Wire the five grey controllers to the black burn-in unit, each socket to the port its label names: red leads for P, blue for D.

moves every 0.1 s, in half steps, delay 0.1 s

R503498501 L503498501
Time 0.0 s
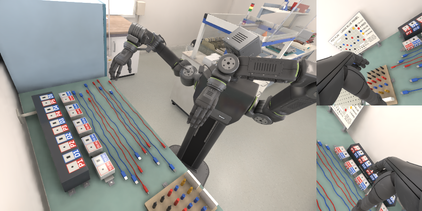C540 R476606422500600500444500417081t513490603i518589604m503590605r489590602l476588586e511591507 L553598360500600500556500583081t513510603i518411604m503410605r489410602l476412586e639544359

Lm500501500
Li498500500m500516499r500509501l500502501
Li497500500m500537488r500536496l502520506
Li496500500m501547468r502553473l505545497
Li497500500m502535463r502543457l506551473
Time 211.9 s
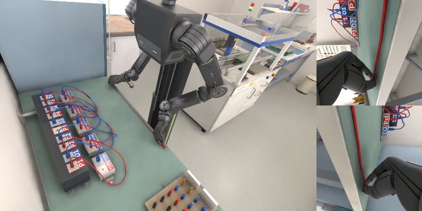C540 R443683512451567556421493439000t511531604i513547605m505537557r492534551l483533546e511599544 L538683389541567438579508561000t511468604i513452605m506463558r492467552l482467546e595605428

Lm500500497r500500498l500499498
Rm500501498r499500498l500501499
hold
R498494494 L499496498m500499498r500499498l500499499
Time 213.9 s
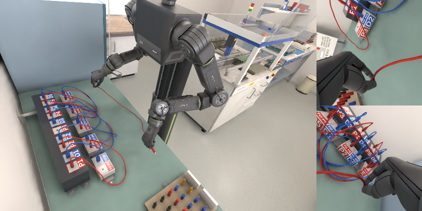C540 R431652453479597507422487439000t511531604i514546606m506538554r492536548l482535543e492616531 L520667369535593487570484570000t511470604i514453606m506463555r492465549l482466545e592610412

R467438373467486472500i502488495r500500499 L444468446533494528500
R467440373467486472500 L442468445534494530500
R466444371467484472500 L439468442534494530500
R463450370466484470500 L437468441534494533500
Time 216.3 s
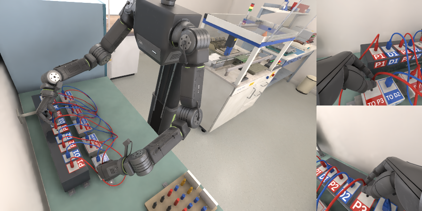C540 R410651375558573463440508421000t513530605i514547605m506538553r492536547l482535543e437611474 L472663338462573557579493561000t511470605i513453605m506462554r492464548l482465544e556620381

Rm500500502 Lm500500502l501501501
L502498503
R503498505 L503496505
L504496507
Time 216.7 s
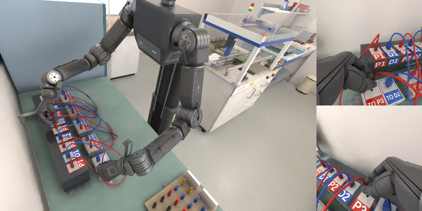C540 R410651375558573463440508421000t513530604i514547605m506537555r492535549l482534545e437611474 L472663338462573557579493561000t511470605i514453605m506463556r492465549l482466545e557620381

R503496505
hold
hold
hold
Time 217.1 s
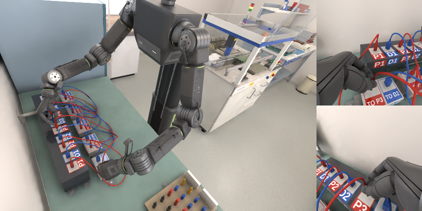C540 R411651376558573464440508421000t513530604i514547605m506537556r492535549l482534545e437611475 L472663339462573557579493561000t511470605i514453605m506463556r492465549l482466545e557620382

R499502506496500501500 L498502501507500500500
R497504507491500501500 L498504501513500498500
R497508507490500499500t500506498r500500501 L497504499514500500500
R499508506
R502508503 L500504500
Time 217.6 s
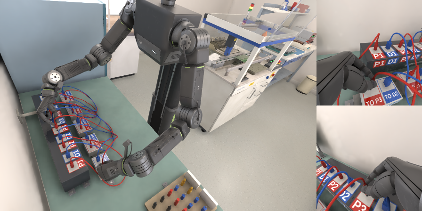C540 R410652376558572461440505420000t512530604i514547605m506537556r492535550l482534545e438612475 L472663339463570561579489561000t511470605i514453605m506463556r492465549l482466545e555619380

R502508503 L501506502
R502510503 L502508503
R502510503 L502508503
R501508502 L499508503
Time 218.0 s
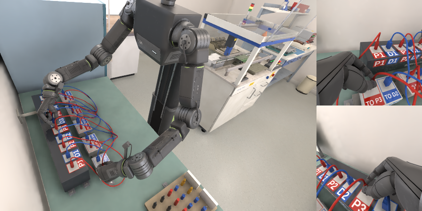C540 R410653376558571460440504420000t512530604i514547605m506537556r492535550l482534545e438612475 L472664339463569562579488561000t511470605i514453605m506463556r492465549l482466545e555619380

Rt501507498 L499510503
Rt501508498i501493498r500500499
Rt501510497i501492497m500500499l500500499
Rt501511497i501490497m500500498r500501498l500501499 Lt501492498i501507498
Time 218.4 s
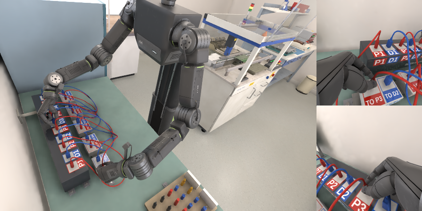C540 R410654376558571460440504420000t512530604i514546605m506537556r492535550l482534545e438612475 L472666339462569562579489561000t512470605i514453605m506463556r492465549l482466545e554619380

Rt501511496i502489496 Lt501491497i501508497m500500499
Rt501513496i502488496r500501498l500501499 Lt501490497i501509497m500500498r499499499l500499499
Rm500500499 Lt501488496i501510496r499499498
Rt501514495i502487494 Lt501485495i502513495m500500498
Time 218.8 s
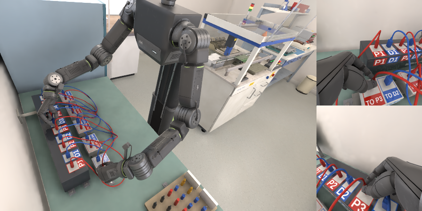C540 R410654376558571460440504420000t512530604i514546606m506537554r492536548l481535544e438612475 L472666339462569562579489561000t512470605i514454605m506463555r492465549l482466545e554619380

Rt501515495i502485494 L503502501t502484494i503514494l500500499
L503504501
R501506502 L503506501i502514494r500500499
R502508503 L501506502
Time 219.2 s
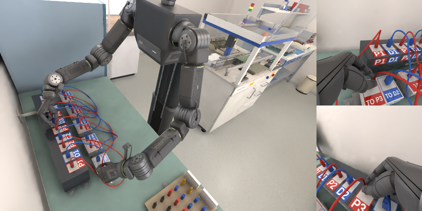C540 R410654376558571460440504420000t512530604i514546606m506537553r492536547l481535543e438612475 L472666339462569562579488561000t513469604i517454605m506463553r491464548l482465543e554619380

R502512503 L501510502
R501514502 L499512503
R501516502 L501514502
R501518502 L502516503
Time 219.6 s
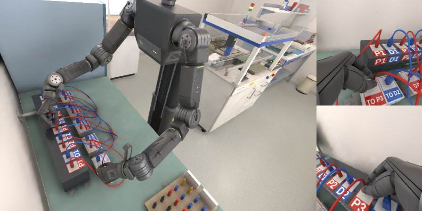C540 R410655376558571460440504420000t512530605i514545605m506537553r492536547l481535543e438612474 L472666338462569562579489561000t513469604i514454605m506463553r491464547l482465543e554619380

R501518502 L502518503
R503516501 L501520504
hold
hold
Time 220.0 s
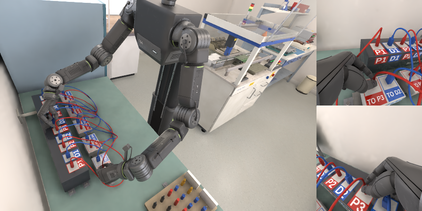C540 R410656376558571460440504420000t513530605i514545605m506537553r492536547l481535543e438612474 L472668338462569562579489561000t513470605i514455605m506463553r491464547l482465543e553619380

hold
hold
R501508502t499508497i501493497 L502504503t501486495i502511495
R499500503t500501500i499500500 L501498502t500495498i500502499m500500503r500500501l501501502
R499498503t500499500i500501500 L501496502t499505499i498491500m500500505r500502506l501501505
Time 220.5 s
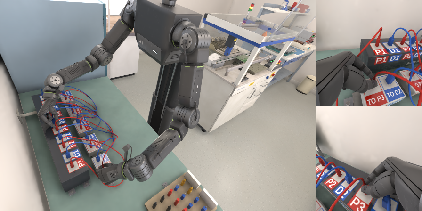C540 R410656376558571460440504420000t513530605i514546606m506537553r492536547l481535543e438612474 L472668338462569562579489561000t513470604i515454605m506463554r491464547l482466543e553620380

Rt500498500i500502500 Lt499509500i497488500m500502507r500502507l500501506
Rt500498500i500502500 Lt500509500i498487500m499501506
R501494504t500498500i500503500 L504492502t500506500i499494500r500500503l500501502
R496480508t499492499i499510499m500500502r500500501l501499502 L508480497t500502500l500500501
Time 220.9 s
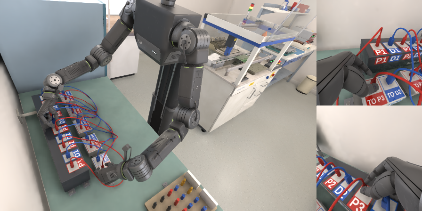C540 R410656376558571460440505420004t513527605i514548606m506537553r492536547l481535543e438612474 L472667338463569562579488561014t513479604i513442605m505464561r491466554l482467549e554620380

R489464512498500501500m500499506r500498505l500499503 L512466489
R482444519493500504500t500495500i499507500m500500505r500499504l501498504 L517452482
R478430524487500506500t500499500m500500505l500500503 L520446477498502501500l501500500
R481426529480498509500m500500504r500498503l500500501 L523450477
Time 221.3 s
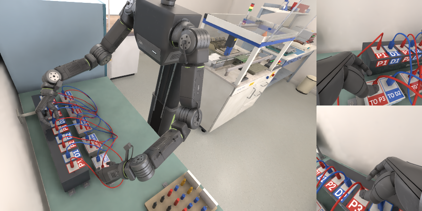C540 R408650378557571459440503420015t513520604i513557605m506537558r492535551l482533547e437612476 L473663336463569562579488561014t513479604i513442605m505464562r491466555l482467550e555619379

R486430536473498511500m500500502r500498503l500500501 L525456480497502502500
R493440543473500511500m500500502l500500501 L525462488496502501500
R503450551476504511500 L527466497494502502500
R513464566481510511500r500501501l501499502 L529464507491502501500
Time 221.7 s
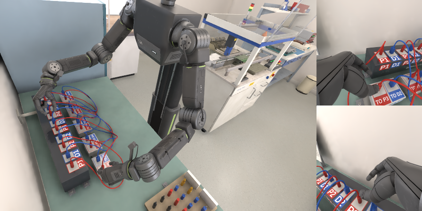C540 R405640383553569450440489421014t513521604i513558605m506537561r492533554l482534548e437613484 L477656333463570561579490560014t513479604i513442605m505464562r491466555l482467550e559617377

R527478583486516512500r500501501 L531458518489502502500
R545494602491520511500l500500501 L530452530489502502500
R558504615495524511500l500500501 L529444543489502502500
R566510624500524507500 L527438551489500502500
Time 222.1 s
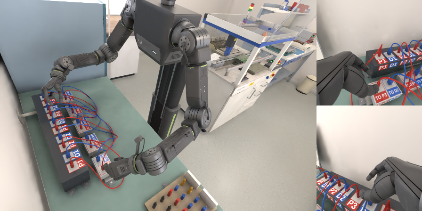C540 R410637397543568441433479428014t513521604i513558605m506537562r492534555l482533550e446619503 L482649336463573557580494560014t513479604i513442605m505464562r491466555l482467550e567616380

R570508626506524506500 L525432558489500502500
R566502620509522503500 L521434556489500502500
R561494609513520498500 L518438553491500501500
R550484592518516495500 L516446545493500500500
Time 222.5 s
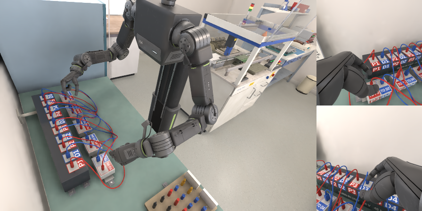C540 R419638414534571438426479436014t513521604i513558605m506537562r492534555l482533550e457620518 L485640343462576553580498560014t513479604i513442605m505464562r491466555l482467550e574615384

R539478575520512491500 L515456536494500499500
R530474559523506487500 L512466528496498498500
R522474548524504486500e503492519 L510474522496498498500
R516478538523502487500 L508484519
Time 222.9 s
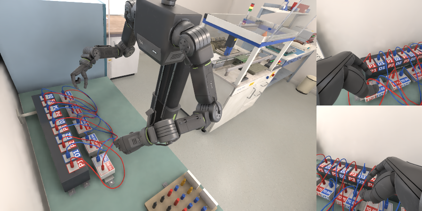C540 R425634425534576444422489439014t513521604i513558605m506537562r492534555l482533550e465618528 L488633349462578550579500561014t513479604i513442605m505464562r491466555l482467550e579614387

R510484529518502491500 L507492514
R508490519512500492500 L506498508
R505494511
hold
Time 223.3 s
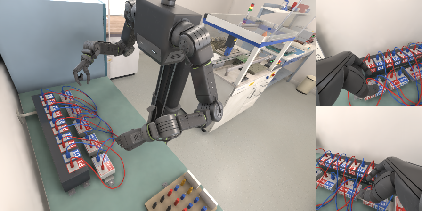C540 R427632430537579451421500439014t513521604i513558605m506537562r492534555l482533550e464617530 L488632351462579549579500561014t513479604i513442605m505464562r491466555l482467550e580614388

hold
hold
hold
hold
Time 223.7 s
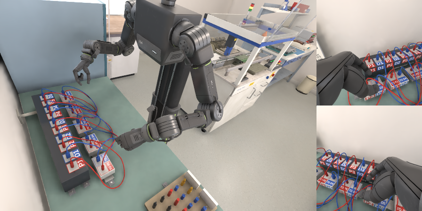C540 R427632430538579452421500439014t513521604i513558605m506537562r492534555l482533550e464617530 L488632351462579549579500561014t513479604i513442605m505464562r491466555l482467550e580614388

hold
hold
hold
hold
